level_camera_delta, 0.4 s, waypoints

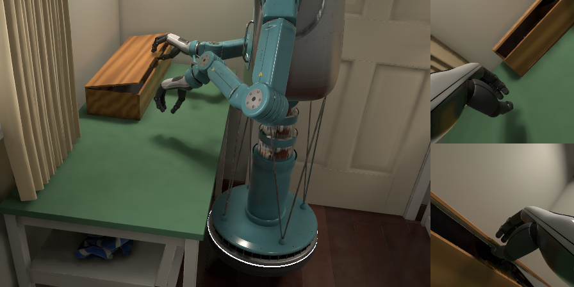R -176 622 1672, -75 62 24, -59 -79 19, 18, tips 15 30 124, 21 63 125, 4 63 125. L -102 680 1331, -17 99 3, 96 17 -22, 16, tips 15 -31 124, 21 -63 126, 4 -63 125. Base. Camera 1493, 4 52 86, 100 -7 0

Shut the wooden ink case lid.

R502517500500500500499t500501500i500500499m500500501 L500500500500500500501t500500500i500500500m500500500
